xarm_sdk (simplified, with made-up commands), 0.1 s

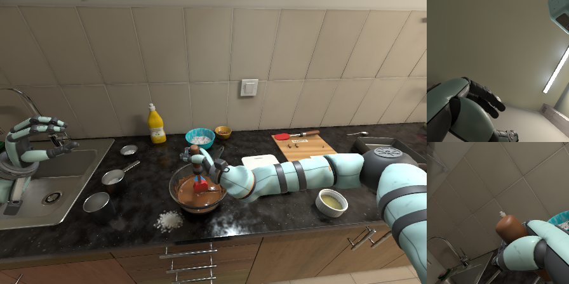R 488 57 232, 8 99 -9, 100 -8 5, 0, tips 10 55 90, 18 37 62, 4 32 57. L 408 254 374, 21 -98 5, 14 -2 -99, 30, tips 13 -18 104, 18 -61 106, 3 -60 105. Base. Head -6 33. Camera 108 -8 564, 80 -8 -59, -10 -100 1
right.set_servo_cartesian([488.1, 56.9, 232.0, 152.8, -84.0, 112.6])
right.set_gripper_position(0)
right.move_thumb(10.5, 54.9, 90.5)
right.move_index(17.5, 36.6, 61.8)
right.move_middle(4.0, 31.6, 57.1)
left.set_servo_cartesian([408.0, 253.5, 374.3, -87.3, 7.9, -167.2])
left.set_gripper_position(316)
left.move_thumb(13.0, -17.9, 104.5)
left.move_index(17.7, -60.6, 105.7)
left.move_middle(2.9, -60.5, 105.4)
base.move(0.0, 0.0, 0.0)
head.move(-5.6, 33.3)

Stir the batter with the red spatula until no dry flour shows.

right.set_servo_cartesian([484.6, 85.9, 237.0, 146.0, -85.6, 119.1])
right.move_thumb(14.1, 77.6, 69.6)
right.move_index(16.8, 32.6, 55.0)
right.move_middle(4.3, 33.7, 54.0)
left.set_servo_cartesian([407.4, 254.6, 374.3, -87.3, 8.0, -167.3])
left.set_gripper_position(315)
left.move_thumb(12.9, -18.1, 104.4)
left.move_index(17.0, -60.6, 105.7)
left.move_middle(2.9, -61.0, 105.0)
base.move(-0.1, -0.1, 0.0)
head.move(-5.5, 33.2)
